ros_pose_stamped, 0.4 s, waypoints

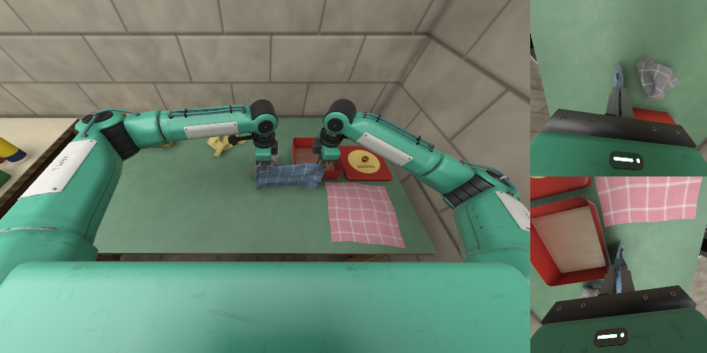R 537 -199 158, 1 0 -100, -100 1 -1, 9. L 532 6 157, -1 0 -100, 100 0 -1, 2. Base. Head 0 54. Camera 129 -1 660, 58 0 -81, 0 -100 0
right_pose: {position: {x: 0.5370, y: -0.1993, z: 0.1579}, orientation: {x: -0.705, y: 0.709, z: -0.002, w: 0.003}}
right_gripper: {position: 0.0094}
left_pose: {position: {x: 0.5320, y: 0.0057, z: 0.1572}, orientation: {x: -0.709, y: -0.706, z: 0.002, w: 0.003}}
left_gripper: {position: 0.0020}
base: {forward: 0.0000, left: 0.0000, turn_left: 0.000}
head: {pan: 0.002, tilt: 0.948}

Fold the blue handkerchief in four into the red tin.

right_pose: {position: {x: 0.5266, y: -0.1994, z: 0.1548}, orientation: {x: -0.705, y: 0.709, z: -0.002, w: 0.003}}
right_gripper: {position: 0.0050}
left_pose: {position: {x: 0.5213, y: 0.0064, z: 0.1533}, orientation: {x: -0.708, y: -0.706, z: 0.001, w: 0.003}}
left_gripper: {position: 0.0000}
base: {forward: 0.0000, left: 0.0002, turn_left: 0.000}
